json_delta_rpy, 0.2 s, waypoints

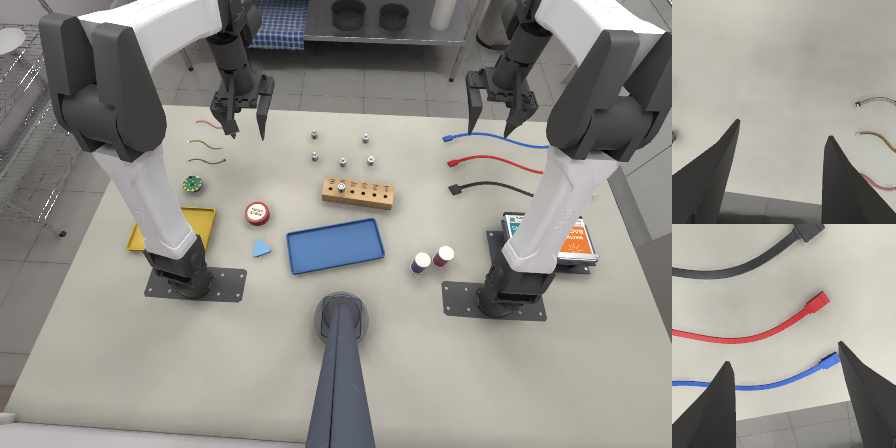R 398 -296 114, -4 2 -100, 2 100 2, 75. L 364 224 107, 1 -1 -100, 2 100 -1, 61. Camera -98 4 624, 44 3 -90, 6 -100 0

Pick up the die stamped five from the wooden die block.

{"left": {"position": {"x": -34.4, "y": -92.3, "z": 0.0}, "rotation": {"roll": 0.3, "pitch": 0.3, "yaw": 0.0}, "grip": 0.72}}
